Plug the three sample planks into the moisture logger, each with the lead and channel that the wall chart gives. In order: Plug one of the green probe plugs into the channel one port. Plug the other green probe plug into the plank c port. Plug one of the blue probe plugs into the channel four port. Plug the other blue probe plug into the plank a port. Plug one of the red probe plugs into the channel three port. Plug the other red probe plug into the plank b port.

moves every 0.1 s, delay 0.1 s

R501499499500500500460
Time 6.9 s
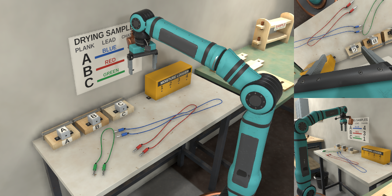C534 R497659542500600500411500454110

R500500497500498500460
R498502494501495501460
R494507489501490501460
R491511484502485501460
R488515480502480501473
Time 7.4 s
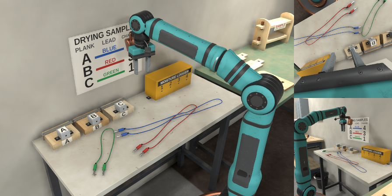C534 R495662539499600501416500446029

R485516477502477502500
R485517475502476503500
R484517475502476503500
R485518474502476503500
R484517475502476503500
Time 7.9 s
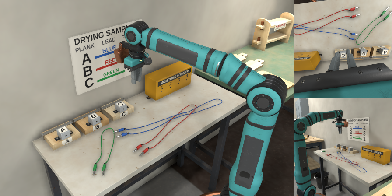C534 R488669529496600504439500420021

R484518474501476503500
R484517475501476503500
R484518474501476503500
R484517474501476504500
R484517473500476504500
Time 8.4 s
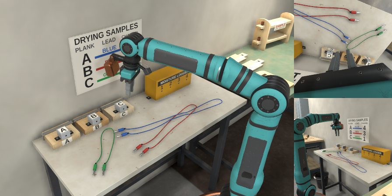C534 R481677518491599504471501404021

R485517474500476504500
R485517474500476503500
R485518474500476503500
R484517473499476503500
R484518474499476504500
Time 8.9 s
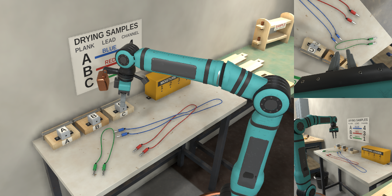C534 R474685507486599500507500400021

R484517473499476504500
R485517474499476504500
R485517473498476503500
R485517473498476503500
R485518473498476503500
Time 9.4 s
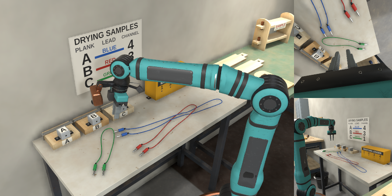C534 R467693496483598492542500409021

R485518473498476503500
R485517474498476503500
R486517473498476503500
R486517473497476502500
R486517473497476502500
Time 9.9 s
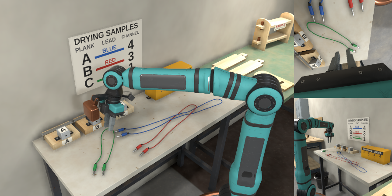C534 R460701485483597484571500429021

R486517473497476502500
R486517473497476502500
R486518473497476502500
R486518473497476502500
R486517473497476501500
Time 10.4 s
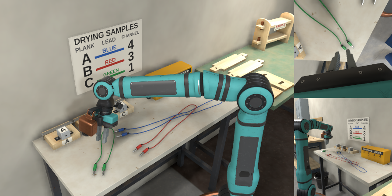C534 R453709473488596475591500459021

R487517473496476501500
R488518475497477501500
R490522479497478501500
R493522484498481500500
R497523490498486500500
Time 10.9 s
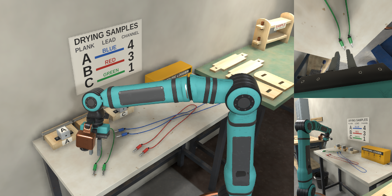C534 R448718464497595468600500491021

R500517496499491500500
hold
hold
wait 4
R502498499
hold
